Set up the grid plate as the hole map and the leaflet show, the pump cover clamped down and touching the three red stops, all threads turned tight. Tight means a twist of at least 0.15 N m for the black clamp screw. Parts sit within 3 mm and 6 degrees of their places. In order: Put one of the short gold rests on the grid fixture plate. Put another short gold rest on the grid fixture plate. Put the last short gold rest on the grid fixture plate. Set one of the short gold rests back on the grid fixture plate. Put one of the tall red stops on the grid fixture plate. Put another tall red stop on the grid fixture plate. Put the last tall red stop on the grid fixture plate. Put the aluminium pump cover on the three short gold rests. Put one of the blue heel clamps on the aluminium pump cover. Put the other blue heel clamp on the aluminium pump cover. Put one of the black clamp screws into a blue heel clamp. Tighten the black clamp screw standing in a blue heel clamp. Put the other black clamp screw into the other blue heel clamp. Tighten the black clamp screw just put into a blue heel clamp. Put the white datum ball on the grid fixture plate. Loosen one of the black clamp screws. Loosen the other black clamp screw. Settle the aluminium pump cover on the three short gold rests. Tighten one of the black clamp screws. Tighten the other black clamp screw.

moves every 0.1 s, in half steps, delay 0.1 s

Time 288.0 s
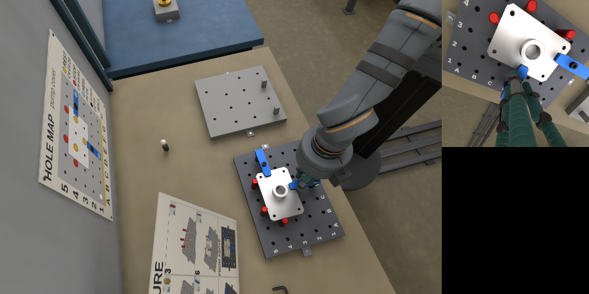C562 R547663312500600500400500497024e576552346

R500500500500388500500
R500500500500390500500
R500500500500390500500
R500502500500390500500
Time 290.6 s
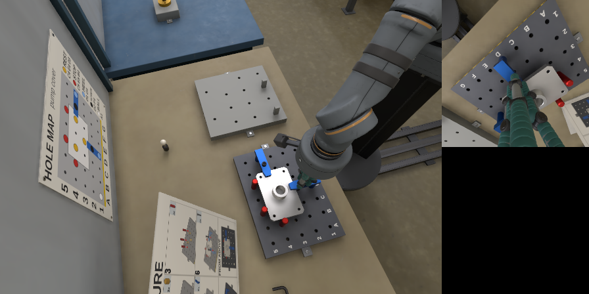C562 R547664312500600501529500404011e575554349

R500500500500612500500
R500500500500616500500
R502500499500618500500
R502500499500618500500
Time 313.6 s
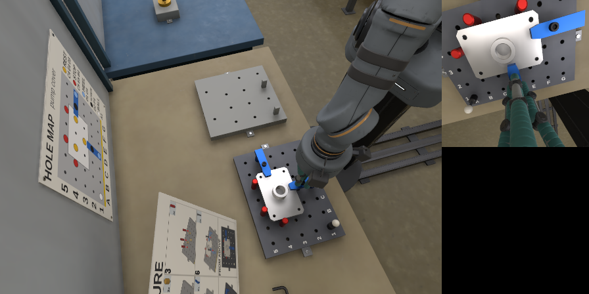C562 R546664313500600500432500573011e563541340

R499500498500500500514
hold
hold
R500500500
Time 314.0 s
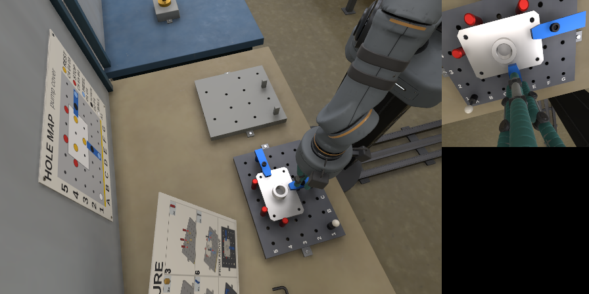C562 R546664312500600500431500573018e563541340

hold
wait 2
R500498500
R500496500
hold
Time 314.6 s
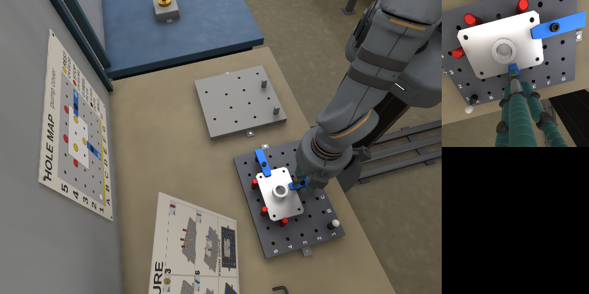C562 R546664312500600500432500573025e563541340

hold
hold
R500484500
R497468502500504500500
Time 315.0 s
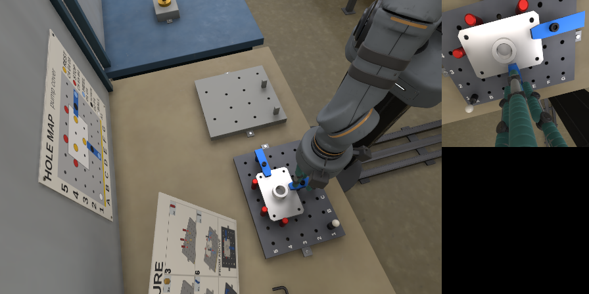C562 R546663312500600501432500573025e563541341

R480462513497512500500
R457468526499522498500
R437480537502530499500
R425492541500534500500
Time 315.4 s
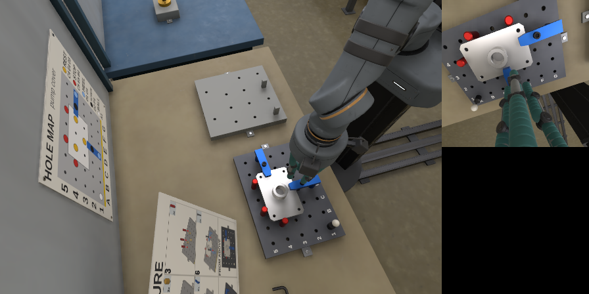C562 R540656316500600499441501580025e563537347

R425502544500534500500
R429508543500532500500
R448518531501522502500
R468522518501512502500
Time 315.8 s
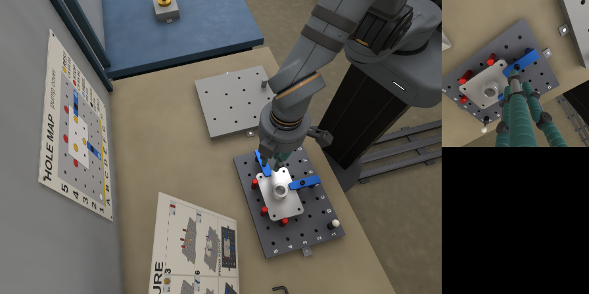C562 R525657325501600499462501592025e554539353

R487514506
R496504501
hold
hold
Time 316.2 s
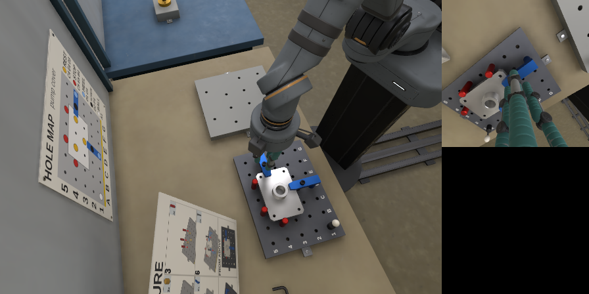C562 R522659326500600500464500593025e550541353

R500512500
R501524502
R501526502
R500518500
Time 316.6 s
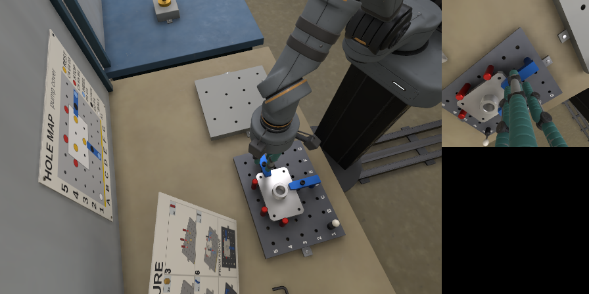C562 R522662327500600500464500593025e549542352

R500510500
hold
hold
R500500500500500500474
hold
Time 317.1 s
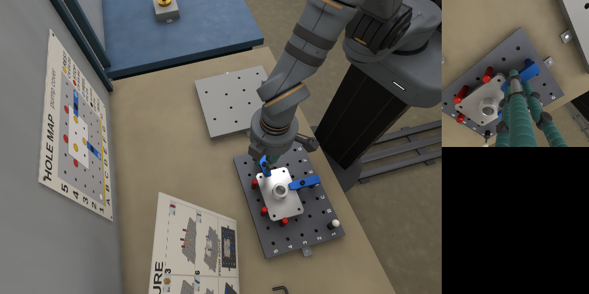C562 R522664326500600500464500593025e548543351

hold
hold
hold
hold
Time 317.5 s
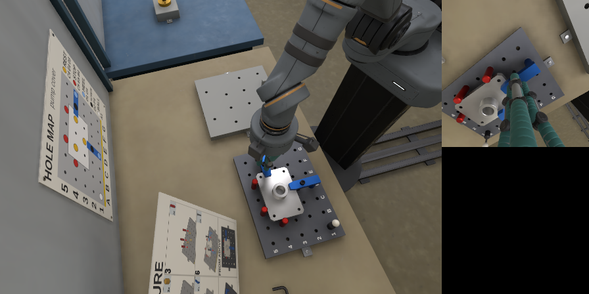C562 R522664326500600500464500593012e548543351

hold
hold
hold
hold
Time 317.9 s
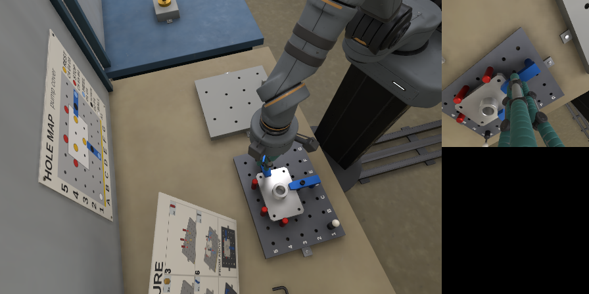C562 R522664326500600500464500593011e548543351

hold
hold
R500500500500494500500
R500500500500452500500
R500500500500408500500
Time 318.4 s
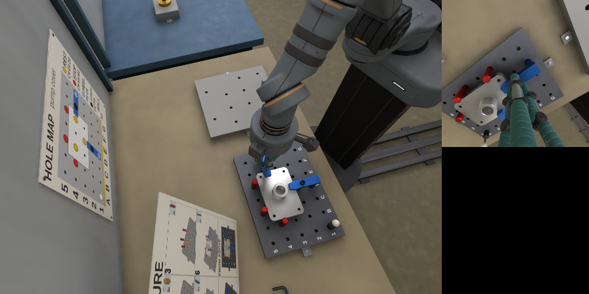C562 R522664326500600500459500591011e548543351

R500500500500386500500
R500500500500384500500
R500500500500382500500
R500498500501382502500
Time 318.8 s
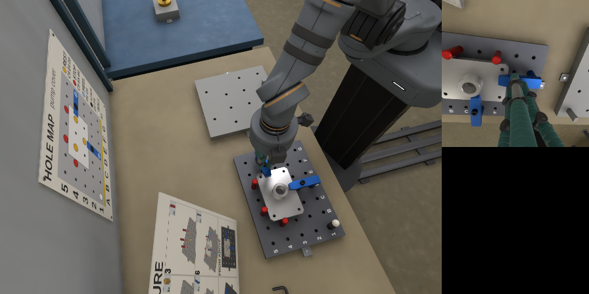C562 R522664327500600500405500532012e547544352

R500498500501380502500
R500498500501382502500
R500500500500382500500
R500500500500382500500
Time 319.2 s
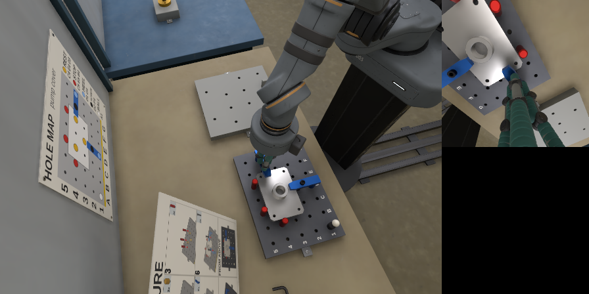C562 R522664326500600500415500448012e546544354

R500500500500382500500
R500500500500390500500
R500498500500430500500
hold
